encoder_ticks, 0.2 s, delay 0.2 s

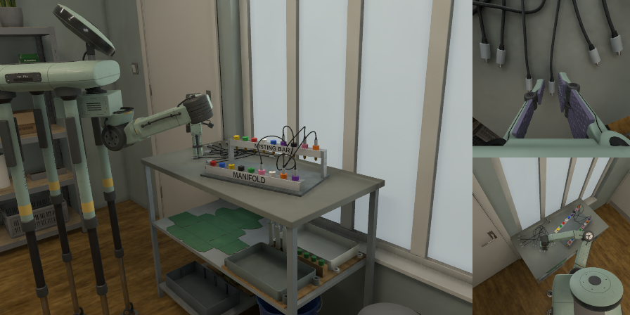R joints 23 107 -83 124 -73 86 98, 516 255 838, 0 0 -100, 7 -100 0, 24. Torso joints 573. Base. Camera 644 -1546 1313, 3 96 -27, 100 -4 -4
2313,3260,1102,3465,1222,3029,3159,24,573,0,0,2048

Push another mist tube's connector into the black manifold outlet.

2310,3247,1071,3474,1194,3009,3166,24,573,0,0,2048
